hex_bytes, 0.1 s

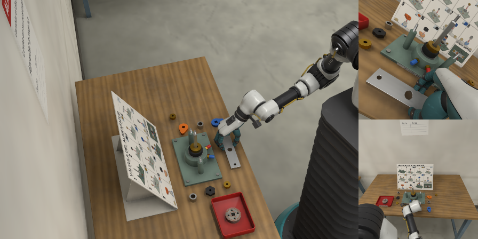R 119 1544 1234, 2 99 -11, -98 0 -22, 34, tips 15 23 124, 23 72 125, 6 72 125, -10 40 61, -21 39 55. Base. Camera 1562, -4 74 67, 100 5 0

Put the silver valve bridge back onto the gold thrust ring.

8118047957FF815800CCE7F47E381580481380680281780C800800800800800800800800800
